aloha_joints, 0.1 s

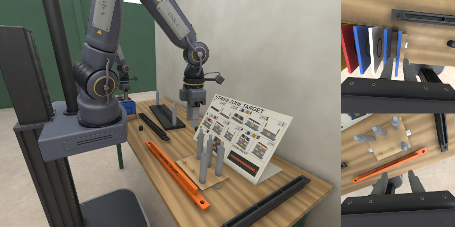R joints -17 16 -46 119 -9 40 -4, 341 -358 270, 0 0 -100, -30 -96 0, 46. L joints 23 26 -21 123 -19 20 -24, 294 403 166, 0 0 -100, 0 -100 0, 22. Torso joints 586. Base. Camera 12 -801 502, 45 82 -35, 88 -48 0
[0.401, 0.451, -0.362, 2.155, -0.328, 0.344, -0.411, 0.20, -0.288, 0.286, -0.806, 2.079, -0.155, 0.706, -0.070, 0.42, 0.586, 0.000, 0.000, 0.000]

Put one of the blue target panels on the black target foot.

[0.400, 0.451, -0.362, 2.154, -0.328, 0.346, -0.411, 0.20, -0.288, 0.286, -0.806, 2.078, -0.154, 0.706, -0.070, 0.42, 0.586, 0.000, 0.000, 0.000]
